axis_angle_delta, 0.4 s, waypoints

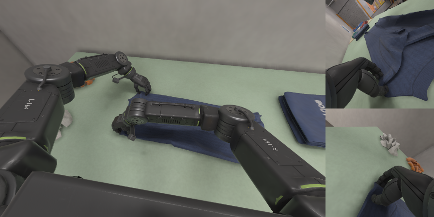R 346 222 815, 0 0 -100, 7 100 0, 27, tips 12 19 105, 17 58 105, 3 59 105, -10 58 102, -23 59 92. L 587 193 815, 0 -1 -100, 7 100 -1, 26, tips 13 -19 105, 18 -57 105, 3 -58 104, -11 -58 102, -23 -59 92. Base. Head 9 54. Camera 125 12 1345, 57 9 -81, 15 -99 0

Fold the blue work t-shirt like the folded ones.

right position: 0.0 -0.6 -0.3; rotation: 0.87 0.46 -0.19 0.2; gripper: 1.4; thumb: 0.1 0.7 0.0; index: 0.0 -0.7 0.0; middle: 0.0 -0.7 0.0; ring: 0.0 -0.8 0.0; little: 0.0 -0.8 0.0
left position: 0.0 -0.5 -0.2; rotation: 0.91 0.42 0.03 0.2; gripper: 1.3; thumb: -0.1 -0.6 0.0; index: 0.0 0.8 0.0; middle: 0.0 0.7 0.1; ring: 0.0 0.9 0.0; little: 0.0 0.8 0.0
base: 0.0 0.0 0.0
